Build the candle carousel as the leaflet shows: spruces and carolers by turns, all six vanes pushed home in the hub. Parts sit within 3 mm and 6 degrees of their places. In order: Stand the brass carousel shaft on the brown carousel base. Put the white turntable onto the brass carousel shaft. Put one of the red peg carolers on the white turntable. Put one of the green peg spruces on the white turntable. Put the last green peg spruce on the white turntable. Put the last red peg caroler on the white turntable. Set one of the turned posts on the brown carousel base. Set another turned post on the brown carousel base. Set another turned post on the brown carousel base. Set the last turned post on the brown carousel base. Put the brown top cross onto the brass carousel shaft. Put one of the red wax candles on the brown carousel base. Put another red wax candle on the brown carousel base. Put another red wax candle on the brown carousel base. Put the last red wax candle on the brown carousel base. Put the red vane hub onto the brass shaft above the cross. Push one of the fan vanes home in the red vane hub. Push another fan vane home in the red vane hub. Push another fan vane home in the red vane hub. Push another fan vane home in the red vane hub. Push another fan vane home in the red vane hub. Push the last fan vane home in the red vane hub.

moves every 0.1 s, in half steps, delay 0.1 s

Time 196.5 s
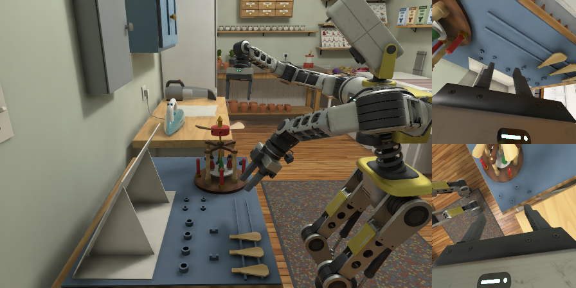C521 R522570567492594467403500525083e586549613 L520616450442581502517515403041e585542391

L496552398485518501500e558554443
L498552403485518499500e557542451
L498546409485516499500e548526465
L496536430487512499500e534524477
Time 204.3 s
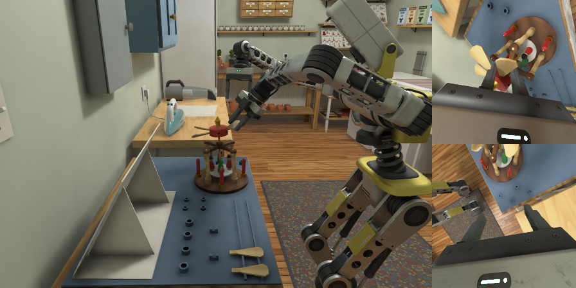C521 R522569567492594467403500525083e586549613 L515586519442581508554546429031e568521449

L500500500
hold
L500500500500500500515
L500500500500500500510
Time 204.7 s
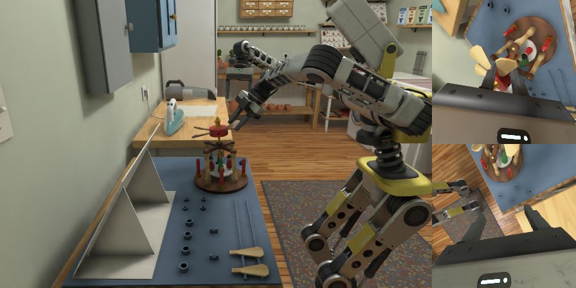C521 R522569567492594467403500525083e586549613 L514586519442581508554546430033e568521449

hold
hold
L502498501
L513484499
L523470490
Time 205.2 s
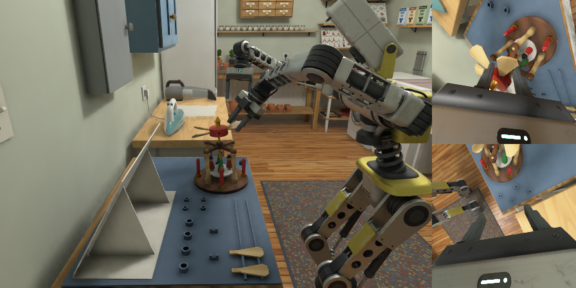C521 R522570567492594467403500525083e586549613 L515585519442581508554546430041e569520449

L520478458496504499500e514474458
L511498425491510496500e512482434
L503516401488514498500e510494416
L502526394488516498500e511502408
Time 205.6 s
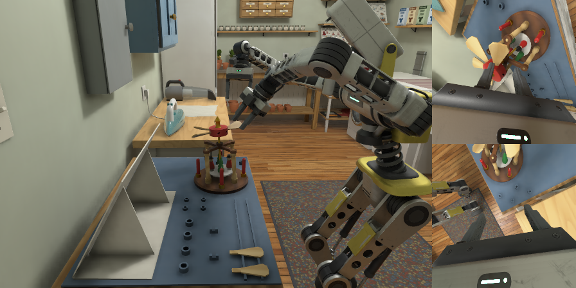C521 R522570567492594467403500525083e586549613 L519582509443582508551543425041e572516436

L501532391486516497500e515508409
L498538392485516499500e517512415
L497544394485516501500
L499550395485516501500
